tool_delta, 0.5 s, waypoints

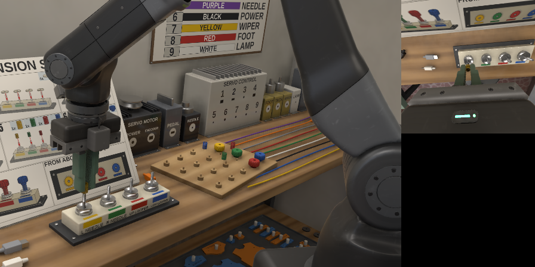R -160 397 770, 0 100 0, 68 0 73, 11. Base. Camera 492, 4 34 94, 99 -11 0

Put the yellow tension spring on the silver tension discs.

R501501503500500500495 B500500500
